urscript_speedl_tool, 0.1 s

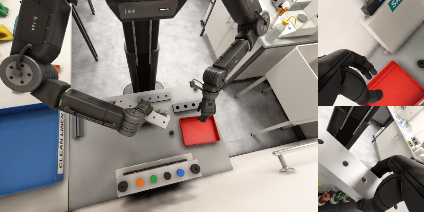R -30 617 208, 0 100 0, 42 0 91, 44, tips 13 11 105, 20 68 105, 5 68 105, -8 36 47, -18 35 42. L 244 637 213, 0 100 0, -3 0 100, 28, tips 13 -19 104, 20 -59 105, 6 -60 105, -8 -34 55, -18 -32 50. Base. Camera 829, 7 93 36, 100 -8 0

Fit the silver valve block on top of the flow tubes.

speedl(in_tool([-0.019, 0.027, 0.015, 0.00, 0.00, -0.68]), a=5) # right
rq_move(161) # right
set_thumb([0.000, 0.000, 0.000]) # right
set_index([0.000, 0.000, 0.000]) # right
set_middle([0.000, 0.000, 0.000]) # right
set_ring([0.000, 0.000, 0.000]) # right
set_little([0.000, 0.000, 0.000]) # right
speedl(in_tool([0.000, 0.000, 0.000, 0.00, 0.00, 0.00]), a=5) # left
rq_move(167) # left
set_thumb([0.000, 0.000, 0.000]) # left
set_index([0.000, 0.000, 0.000]) # left
set_middle([0.000, 0.000, 0.000]) # left
set_ring([0.000, 0.000, 0.000]) # left
set_little([0.000, 0.000, 0.000]) # left
set_base([0.000, 0.000, 0.00])
